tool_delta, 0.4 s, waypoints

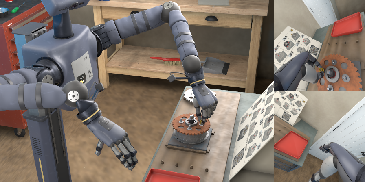R -88 721 933, 0 100 0, 91 0 -42, 96, tips 15 -12 123, 21 106 124, 4 106 125, -13 107 122, -28 104 102. L 221 857 1322, 1 100 0, -43 0 90, 1, tips 15 -35 124, 16 -58 126, 7 -44 64, -10 -41 57, -21 -41 52. Base. Camera 1826, -2 48 88, 100 4 0

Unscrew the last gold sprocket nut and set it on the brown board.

R500500500 L500501497500500500499t500499500i500502500m500500499r500500499l500500499 B500500500
